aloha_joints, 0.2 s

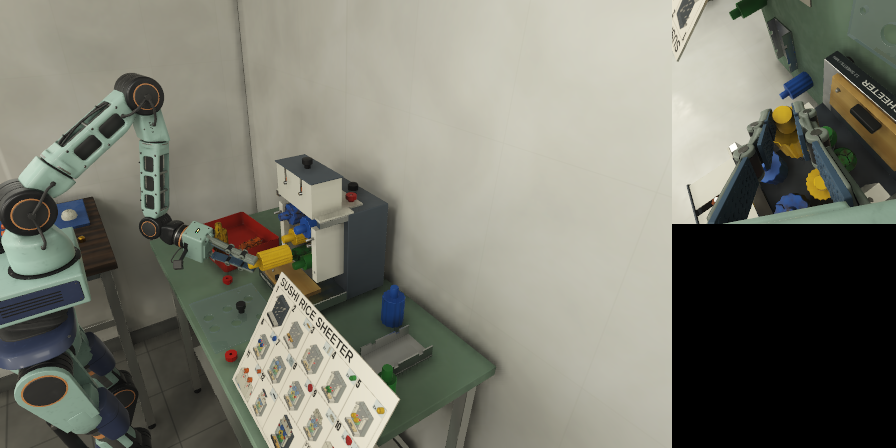R joints -12 51 0 140 -124 79 114, 480 -141 181, 66 -69 -29, -1 38 -93, 23. Torso joints 435. Base. Camera 148 -1110 841, 47 74 -48, 84 -54 0
[-0.203, 0.883, -0.003, 2.438, -2.166, 1.375, 1.984, 0.17, 0.435, 0.000, 0.000, 0.000]

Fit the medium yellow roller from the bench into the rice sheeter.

[-0.195, 0.883, -0.008, 2.422, -2.180, 1.369, 1.986, 0.00, 0.435, 0.000, 0.000, 0.000]
